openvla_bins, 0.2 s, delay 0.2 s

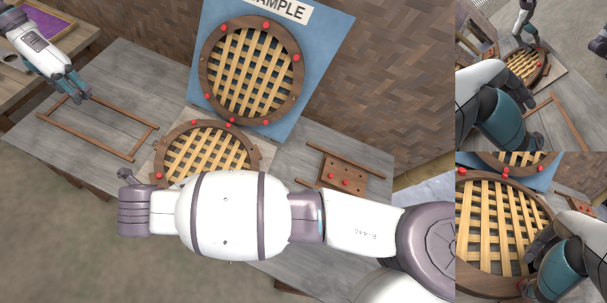R -105 138 652, -15 46 87, 81 -45 38, 27, tips 20 34 153, 34 81 155, 9 81 154. L -433 -161 622, -11 46 88, -89 -44 12, 42, tips 21 -26 153, 29 -89 154, 6 -89 155. Base. Camera 729, 13 -47 -87

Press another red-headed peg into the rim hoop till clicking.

135 119 114 128 128 128 45 128 128 128 128 128 128 128 128 128 128 128 128 128 128 128 91 128 128 128 128 128 128 128 128 128 128 128 128
